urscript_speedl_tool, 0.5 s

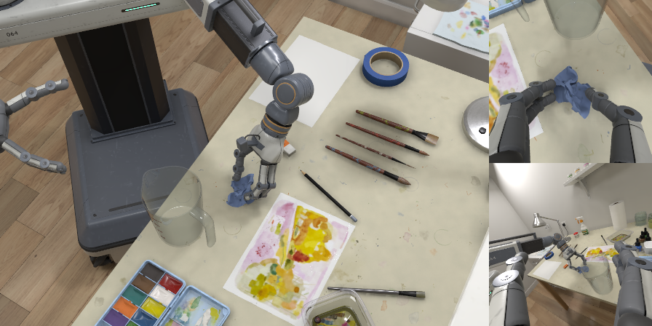R -356 814 636, 99 9 4, 0 37 -93, 126, tips 0 -75 146, 12 74 147, -12 74 147. L -46 1117 699, -42 83 -36, -53 10 84, 44, tips 0 31 146, 12 -30 147, -12 -30 146. Camera 1147, -4 83 56, 100 4 0

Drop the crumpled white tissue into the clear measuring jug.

speedl(in_tool([0.000, 0.000, 0.000, 0.00, 0.00, 0.00]), a=5) # right
rq_move(0) # right
set_thumb([0.000, 0.000, 0.000]) # right
set_index([0.000, 0.000, 0.000]) # right
set_middle([0.000, 0.000, 0.000]) # right
speedl(in_tool([-0.008, 0.000, 0.014, 0.00, 0.00, 0.00]), a=5) # left
rq_move(166) # left
set_thumb([0.000, 0.000, 0.000]) # left
set_index([0.000, 0.000, 0.000]) # left
set_middle([0.000, 0.000, 0.000]) # left
